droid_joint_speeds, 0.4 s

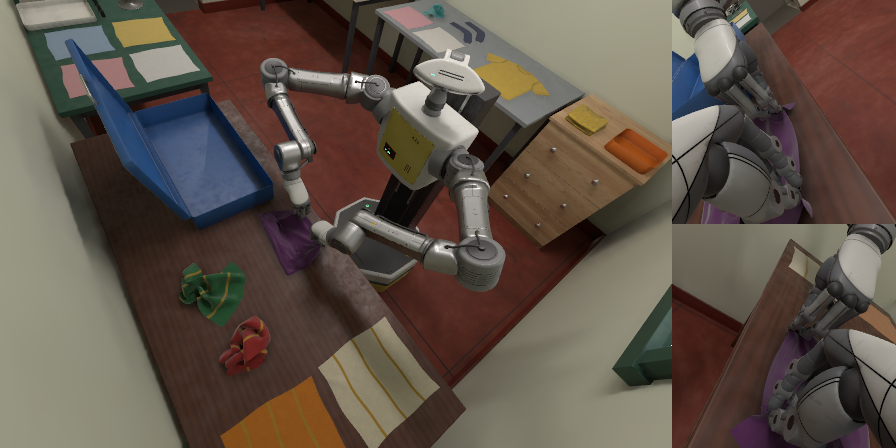R joints 74 60 -79 128 79 -42 5, 526 -56 817, 0 2 -100, 18 98 2, 0, tips 18 47 133, 25 60 135, 6 55 133, -12 46 60. L joints 92 64 -98 124 103 -30 -18, 534 96 824, 0 -2 -100, -6 100 -1, 0, tips 18 -46 134, 26 -59 136, 7 -57 135, -11 -46 60. Torso joints 579. Base. Camera 905 474 1776, -40 -36 -84, -81 58 14

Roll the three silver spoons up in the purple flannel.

[0.01, 0.01, 0.01, 0.00, 0.02, 0.00, -0.01, 1.00, 0.000, 0.000, 0.000, 0.000, 0.000, 0.000, 0.000, 0.000, 0.000, 0.000, 0.000, 0.000, 0.00, 0.00, 0.00, 0.00, 0.00, 0.00, 0.00, 1.00, 0.000, 0.000, 0.000, 0.000, 0.000, 0.000, 0.000, 0.000, 0.000, 0.000, 0.000, 0.000, 0.000, 0.000, 0.000, 0.000]
